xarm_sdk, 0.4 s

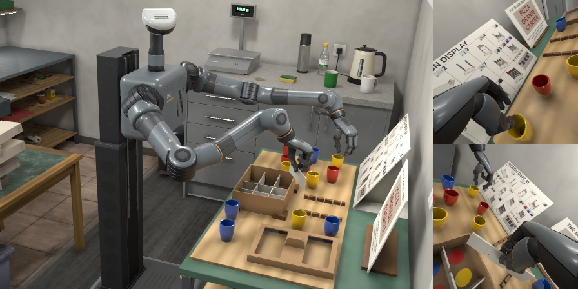R 635 -75 145, 2 0 -100, 89 45 2, 0, tips 16 39 123, 24 52 125, 6 53 124, -13 42 57. L 769 266 104, 0 -7 -100, -86 51 -3, 24, tips 17 -27 123, 25 -67 125, 6 -67 125, -13 -40 67. Base. Camera 825 -1721 878, -27 89 -37, 95 31 5
right.set_servo_cartesian([634.9, -74.8, 145.3, 178.9, 0.3, 116.8])
right.set_gripper_position(0)
right.move_thumb(16.2, 39.4, 123.0)
right.move_index(23.9, 52.2, 125.1)
right.move_middle(5.6, 52.6, 124.1)
right.move_ring(-13.5, 42.0, 56.8)
left.set_servo_cartesian([768.7, 266.3, 104.1, -178.1, -3.4, -121.0])
left.set_gripper_position(211)
left.move_thumb(16.7, -26.7, 123.5)
left.move_index(25.4, -67.3, 124.6)
left.move_middle(5.6, -66.9, 124.8)
left.move_ring(-13.1, -40.1, 66.8)
base.move(0.0, 0.0, 0.0)

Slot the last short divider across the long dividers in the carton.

right.set_servo_cartesian([603.9, -62.5, 146.2, 177.6, -0.1, 134.0])
right.set_gripper_position(4)
right.move_thumb(22.3, 73.3, 105.1)
right.move_index(22.0, 31.6, 115.4)
right.move_middle(5.6, 36.9, 115.0)
right.move_ring(-13.4, 42.1, 56.6)
left.set_servo_cartesian([769.4, 266.2, 102.7, -178.2, -3.5, -120.8])
left.set_gripper_position(215)
left.move_thumb(16.5, -26.0, 124.0)
left.move_index(25.1, -67.0, 125.2)
left.move_middle(5.6, -67.1, 124.8)
left.move_ring(-13.1, -39.8, 67.0)
